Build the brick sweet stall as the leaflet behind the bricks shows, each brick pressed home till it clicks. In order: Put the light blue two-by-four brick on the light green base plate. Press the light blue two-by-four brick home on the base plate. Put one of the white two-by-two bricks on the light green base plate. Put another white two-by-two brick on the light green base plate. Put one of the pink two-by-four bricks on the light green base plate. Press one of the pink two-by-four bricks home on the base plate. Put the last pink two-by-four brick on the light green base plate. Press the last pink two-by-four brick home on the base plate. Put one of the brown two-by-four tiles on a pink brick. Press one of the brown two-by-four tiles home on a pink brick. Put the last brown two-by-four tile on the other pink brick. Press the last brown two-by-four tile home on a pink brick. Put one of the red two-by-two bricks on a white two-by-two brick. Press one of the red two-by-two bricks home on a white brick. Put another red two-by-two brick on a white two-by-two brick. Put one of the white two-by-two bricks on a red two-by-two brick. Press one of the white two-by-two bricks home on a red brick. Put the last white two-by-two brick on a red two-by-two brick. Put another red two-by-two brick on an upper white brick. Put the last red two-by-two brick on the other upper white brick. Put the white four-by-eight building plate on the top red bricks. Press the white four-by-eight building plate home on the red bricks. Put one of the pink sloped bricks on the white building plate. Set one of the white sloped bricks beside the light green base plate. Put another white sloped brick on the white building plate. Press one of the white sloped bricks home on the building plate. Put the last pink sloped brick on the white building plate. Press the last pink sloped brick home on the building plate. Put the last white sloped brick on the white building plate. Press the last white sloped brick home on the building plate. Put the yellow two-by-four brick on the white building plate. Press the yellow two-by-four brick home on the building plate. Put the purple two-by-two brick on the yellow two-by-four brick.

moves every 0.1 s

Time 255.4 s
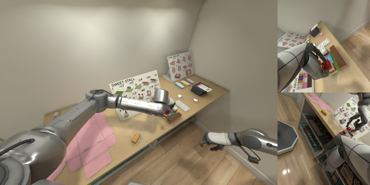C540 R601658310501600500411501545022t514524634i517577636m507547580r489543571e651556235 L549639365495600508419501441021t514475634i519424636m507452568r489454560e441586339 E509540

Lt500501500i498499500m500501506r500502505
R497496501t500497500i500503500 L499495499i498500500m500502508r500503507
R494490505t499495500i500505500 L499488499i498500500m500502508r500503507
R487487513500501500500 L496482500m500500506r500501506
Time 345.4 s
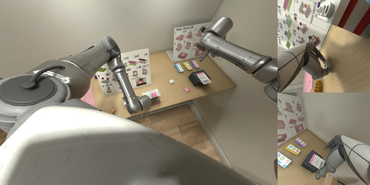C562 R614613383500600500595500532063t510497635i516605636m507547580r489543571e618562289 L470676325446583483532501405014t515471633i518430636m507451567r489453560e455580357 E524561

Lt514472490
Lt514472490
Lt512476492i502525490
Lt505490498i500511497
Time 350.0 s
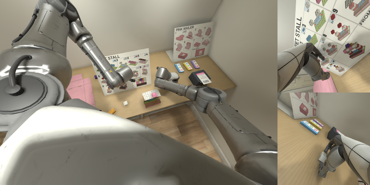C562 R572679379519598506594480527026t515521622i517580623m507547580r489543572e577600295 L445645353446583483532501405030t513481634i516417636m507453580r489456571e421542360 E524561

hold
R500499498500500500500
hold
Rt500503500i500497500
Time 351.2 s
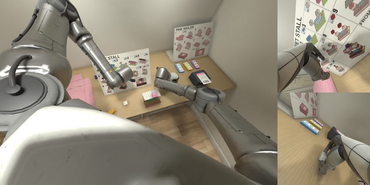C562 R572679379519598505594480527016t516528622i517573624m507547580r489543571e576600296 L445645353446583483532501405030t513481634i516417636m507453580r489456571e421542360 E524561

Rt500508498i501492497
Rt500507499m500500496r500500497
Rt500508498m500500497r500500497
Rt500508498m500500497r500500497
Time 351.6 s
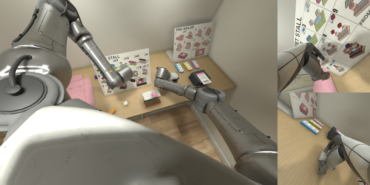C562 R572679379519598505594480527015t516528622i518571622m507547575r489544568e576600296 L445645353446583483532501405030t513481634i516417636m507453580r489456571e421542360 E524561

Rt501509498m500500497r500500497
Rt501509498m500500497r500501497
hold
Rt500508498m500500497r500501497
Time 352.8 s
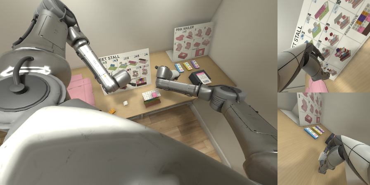C562 R565663373517598509587481545015t516529623i518571623m507548567r489546560e592593294 L454647351459591496512501401030t513481634i516417636m507453580r489456571e416546359 E524561

R478487479499481502500t500508497 L520502492500514487500e478513491
R478488478499481502500t500508497 L521502492500514487500e477514490
R478488478498481501500t501508497 L521503492500515487500e475516488
R478487478498481501500t501509497 L521502492499515487500e474515486
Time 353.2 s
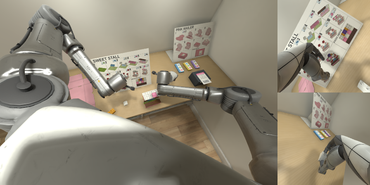C562 R556658365512599512573483566015t516529622i518571623m507548567r489546560e601590291 L463648348475597502491500400030t513481634i516417636m507453580r489456571e407553355 E524561

R478488478498481501500t501509497 L519502493498514488500e475509487
R479488479498481502500t501509497 L519502493498514488500
R479488479499481502500t501509497 L518502494498513489500
R479488479499481501500t501509497 L516502495497511491500
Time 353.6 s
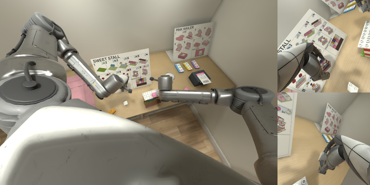C562 R547654356508599513553485584015t516529622i518571623m507548567r489546560e607587289 L472650346491600503472500404030t513481634i516417636m507453580r489456571e400556351 E524561

R478488479498481501500t501509497e510487500 L513501496497510492500
R478487479498481501500t501509497e509485501 L510500497498508493500
R478487479498481501500t501509497e510486500 L507500497498505495500
R479488479498481501500t501509497e508488500 L504500498499502498500
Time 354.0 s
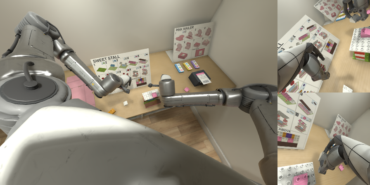C562 R538649348504599512528487595015t516529622i518571623m507548567r489546560e611581289 L476650344500600500462500408030t513481634i516417636m507453580r489456571e397554349 E524561

R479488479498481501500t501509497e506488501
R479487480499481501500t501509497e505486502
R479487480499481501500t501509497
R478488479498481501500t501509498i501494499
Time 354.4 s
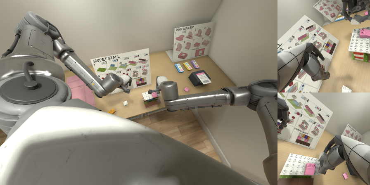C562 R528644340500599511502489599015t516529622i518571623m507548567r489546560e613576289 L476650344500600499461499408030t513481634i516417636m507453580r489456571e397554349 E524561

R479489479498482500500t501509497
R480493480498483500500t500509497e500488505
R482499482498484500500
R485508485499486500500
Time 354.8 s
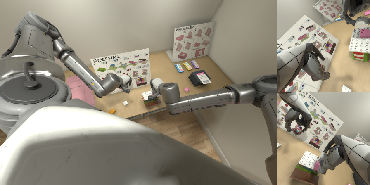C562 R520641332498600508477492597015t516529622i518571624m507548567r489546560e613572291 L476650345500600499461499408030t513481634i516417636m507453580r489456571e397554349 E524561

R489516489499490501500
R495519494499495501500
R499516497
R500508498
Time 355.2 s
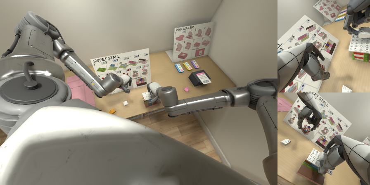C562 R517648330497600507468493594015t516529622i518571624m507548567r489546560e612577290 L476650345500600499461499408030t513481634i516417636m507453580r489456571e397554349 E524561

hold
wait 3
R501499499
R502499499
hold
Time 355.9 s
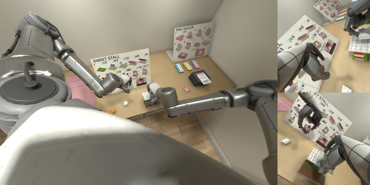C562 R517649329497600507468493594015t516529622i518571624m507548567r489546560e612577290 L476650345500600499461499408030t513481634i516417636m507453580r489456571e397554349 E524561

hold
R500499499
hold
R500501498502501500500e499502500
R499503496505505502500e498515494
R498507494507507503500e497524490
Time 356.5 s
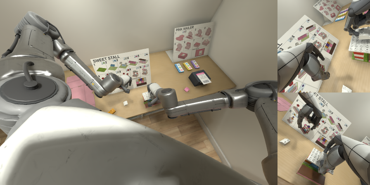C562 R517649329496599510471489595015t516529622i518571624m507548567r489546560e612580289 L476650344500600499461499408030t513481634i516417636m507453580r489456571e397554349 E524561

R499511495505505502500
R501513497
R503511500
R504508500
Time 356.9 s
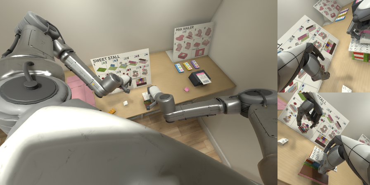C562 R517654329495599514475485596015t516529622i518571624m507548567r489546560e611586286 L476650345500600499461500408030t513481634i516417636m507453580r489456571e397554349 E524561

R504505500
R502503500
R501501501
R500501502
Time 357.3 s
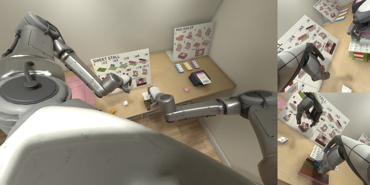C562 R518656329495599514475485596015t516529622i518571623m507548567r489546560e611587285 L476650345500600500461500408030t513481634i516417636m507453580r489456571e397554350 E524561

R500501503
R500501503
R500501502
R500501501
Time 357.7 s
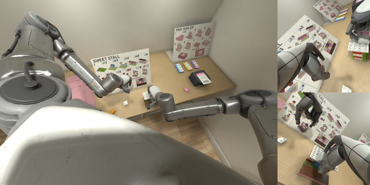C562 R517656331495599514475485596015t516529622i518571624m507548567r489546560e611587286 L477651345500600499461500408030t513481634i516417636m507453580r489456571e397554350 E524561

R500502500
R500502499
R500503498
hold
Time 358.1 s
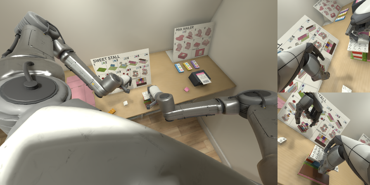C562 R517656331495599515475485596014t516529622i518571624m507548567r489546560e611587286 L476650345500600499461500408030t513481634i516417636m507453580r489456571e397554350 E524561

R500500498
R500499498t500505499i500496499
Rt500501500i500499500
Rt500499500i500501500
hold
Rt500498500i500501500
R501499499i500501500
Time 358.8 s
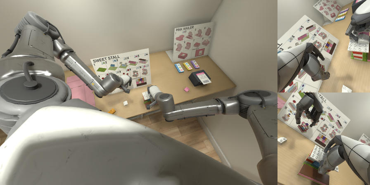C562 R517656331495599514475485596017t516527622i518573624m507548567r489546560e611587285 L476650345500600499461499408030t513481634i516417636m507453580r489456571e397554349 E524561

Rt500497500i500503500
hold
Ri500503500m500499504r500499503
Ri499502500m500499506r500499506
R500497499i499501500m500500508r500499506e500495503
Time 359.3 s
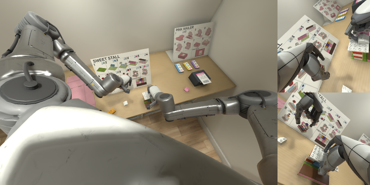C562 R517656331495599514475485596020t516525622i518576624m507547571r489545562e611587285 L476650345500600499461500408030t513481634i516417636m507453580r489456571e397554349 E524561

R500491499m500500507r500499506e501492504
R501487498498500500500m500500506r500499505e502488506
R504487496495500499500m500499504r500499505e503483507
R506490494492500497500r500499503
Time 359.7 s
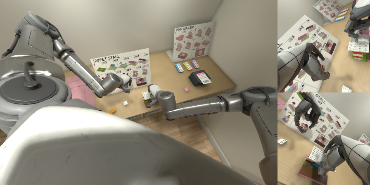C562 R518652330495599511475488596020t516525622i517577624m507547579r489544570e611583287 L476650345500600499461499408030t513481634i516417636m507453580r489456571e397554349 E524561

R506490494490500496500m500500501
R505492494491500497500m500500501
R503494496
R502498498498500499500
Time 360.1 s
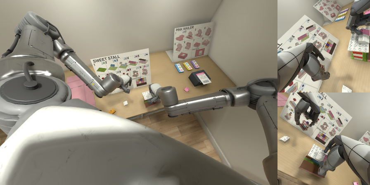C562 R520650328499600500475500597020t516525622i517577624m507547580r489543571e612576290 L477651344500600499461499408030t513481634i516417636m507453580r489456571e397554349 E524561

R501499499
R500499499t500502500i500497500
Rt501504500i501495500
Ri501495500
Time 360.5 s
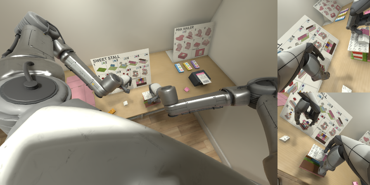C562 R520650328500600499475501597018t516527622i517574624m507547580r489543571e611575291 L476651344500600499461499408030t513481634i516417636m507453580r489456571e397554349 E524561

Rt501504500i501495500
Rt500504500i500495500
Rt501504500i500495500
Rt500504500i500495500
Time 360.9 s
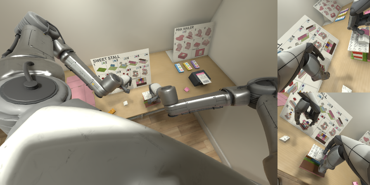C562 R520650328500600499475501597010t517532622i518568624m507547580r489543571e611575291 L476651345500600499461499408030t513481634i516417636m507453580r489456571e397554349 E524561

Rt501504501i501495500
Rt501504501i501495500
Rt501504500i501495500
Rt501505500i500495500
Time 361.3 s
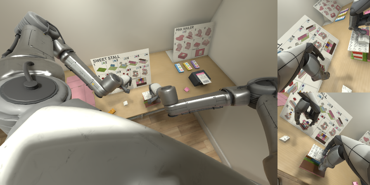C562 R520650328500600499475501597002t517536623i519563624m507547580r489543571e611575291 L476651345500600499461499408030t513481634i516417636m507453580r489456571e397554349 E524561

Rt501506500i500495500
Ri500495500
Rt501505500i501495500
R501502499t500501499i500498499
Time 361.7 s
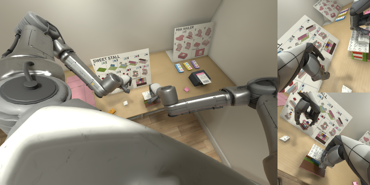C562 R520650328500600499475501597000t518542623i519557624m507547580r489543571e611575291 L476651345500600499461499408030t513481634i516417636m507453580r489456571e397554349 E524561

R501508499t501505498i501496497m500500499r500500499
R500513499t501508497i501493496m500500497r500500497
R500514498t501508498i501493497m500500496
R501512498t500503499i500497499r500500497
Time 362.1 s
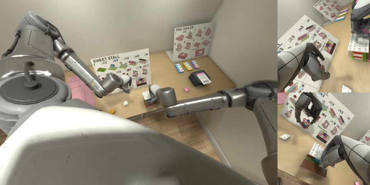C562 R520654328500600500475500597000t519544622i520555623m507547578r489544569e611579290 L476651345500600499461500408030t513481634i516417636m507453580r489456571e397554349 E524561

R502512498m500500497r500500497e500505498
R503512499t500502499i500499499m500500497r500500497
Rr500501498
R503511498
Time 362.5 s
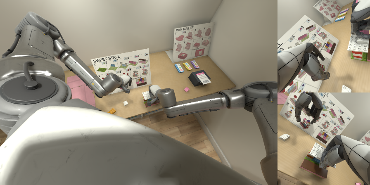C561 R520655329499600501474498597000t518542622i520554622m507547574r489544565e611580290 L477651345500600500461500408030t513481634i516417636m507453580r489456571e397555350 E524561

Ri500501501
R503508498
R503500498t500503499
R502495498i500501501
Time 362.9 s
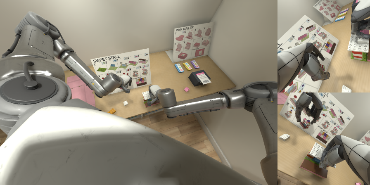C562 R520654328499600501474499597000t518543622i520555622m507547574r489544565e611579290 L477651345500600499461500408030t513481634i516417636m507453580r489456571e397555350 E524561

R501495499
hold
R500497498
hold
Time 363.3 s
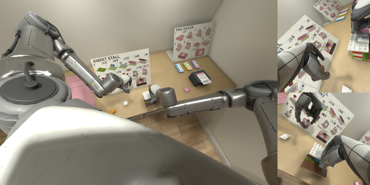C562 R520653328500600500475500597000t518543622i520556623m507547574r489544565e611578290 L476650344500600499461499408030t513481634i516417636m507453580r489456571e397554349 E524561

hold
hold
R501498499
R501490499
R502482499e504486503
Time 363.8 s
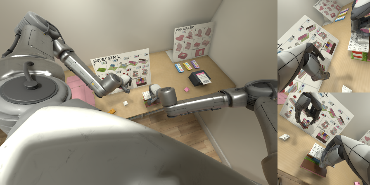C562 R520652328500600499475500597000t518543622i520556623m507547574r489544565e611577290 L476651344500600499461499408030t513481634i516417636m507453580r489456571e397554349 E524561

R509477501501503501500t499496500i499505500m500500501r500500502e508482501
R518479505501507501500t498485501i498517501m500500502r500499504
R531489510502513500500t497480501i497522501r500499506
R542502513503517500500t497481500i497520500m500500502
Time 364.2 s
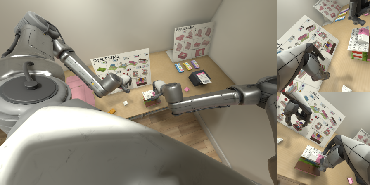C562 R527644331499600501484499599011t516531623i518571624m507547575r489544569e616571289 L477650344500600499461499408030t513481634i516417636m507453580r489456571e397554349 E524561

R548510515504519500500m500500505e520508477
R548512516504519500500i499504500e517507479
R548513516504519499500t500499500e514507481
R547513516503519499500i500499500e512508482
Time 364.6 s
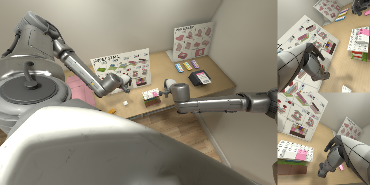C562 R546649338500600506511494599027t515520622i516582624m507547580r489543571e623575280 L476650345500600499461500408030t513481634i516417636m507453580r489456571e396554349 E524561

R547512516504519499500e510508484
R547512515504519499500e508508486
R548512516504519498500e505509488
R548512516503519498500e503508491
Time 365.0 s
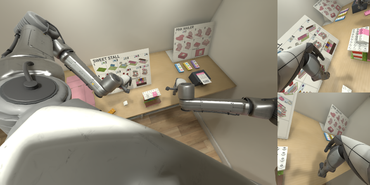C562 R566654345503599510537489592027t515521622i517581624m507547580r489543571e627578273 L476650345500600499461500408030t513481634i516417636m507453580r489456571e396554349 E524561

R547512516503519498500e501507494
R546513516503519498500e499508496
R545512516504519498500e497508498
R543512515503518497500
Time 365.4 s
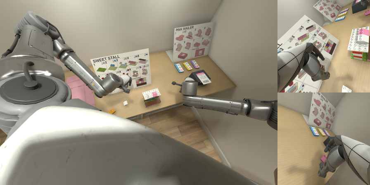C562 R585660352509599512561485578026t515521622i517581624m507547580r489543571e628581271 L476651345500600499461500408030t513481634i516417636m507453580r489456571e396554349 E524561

R537512513503516497500
R531512511502513498500
R522513507502509499500
R513513504501505499500
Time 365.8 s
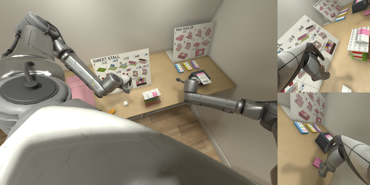C562 R598665357513598513573482566026t515521622i517581624m507547580r489543571e625585271 L476651344500600499461499408030t513481634i516417636m507453580r489456571e396555349 E524561

R506508501501503499500
hold
hold
hold
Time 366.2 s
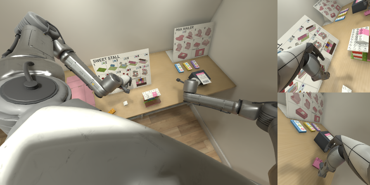C562 R600668358514598513575480563027t515521622i517581624m507547580r489543571e624587271 L476651344500600499461500408030t513481634i516417636m507453580r489456571e396555349 E524561

hold
hold
R499500499
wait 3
R500505499e497501504
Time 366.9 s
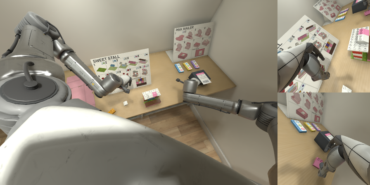C562 R600668358515598513575480563027t515521622i517581624m507547580r489543571e624587271 L476651344500600499461499408030t513481634i516417636m507453580r489456571e396555349 E524561

R501512499499500499500e494504505
R501518499e492509504
R500519499e491512502
R500518498500501500500e492512501
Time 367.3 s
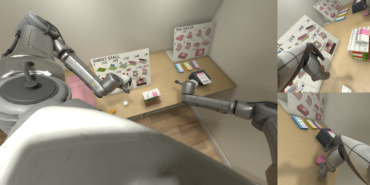C562 R600674358515598512575480563026t515521622i517581624m507547580r489543571e622589272 L476650344500600499461499408030t513481634i516417636m507453580r489456571e396554349 E524561

R500513498e493509501
R500508499e495506501
R500504499e497503501
R500502499
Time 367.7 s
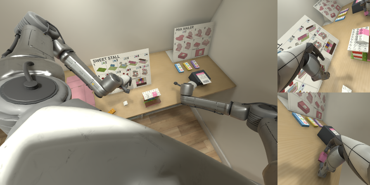C562 R600679358515598512576481562027t515521622i517581624m507547580r489543571e620592272 L476650344500600499461500408030t513481634i516417636m507453580r489456571e396554349 E524561

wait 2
Rt500501500i500498500
Rt501504500i501495500
hold
Rt501504500i501495500
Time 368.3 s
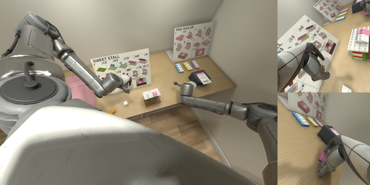C562 R600679358515598512576480562022t515524622i517577624m507547580r489543571e620592272 L476650344500600499461499408030t513481634i516417636m507453580r489456571e396554349 E524561

Rt501504500i501495500
Rt500504500i500495500
Rt501504500i500495500
Rt500501500i500499500
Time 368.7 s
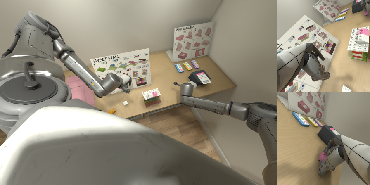C562 R600679358515598512576480562016t516527622i518572624m507547580r489543571e620592272 L476650344500600499461500408030t513481634i516417636m507453580r489456571e396554349 E524561

Rt500503499i501497498m500500499r500500499
Rt500506498i501494497m500500496r500500497
Rt500508498i501492497
Rt500508498m500500496r500500497
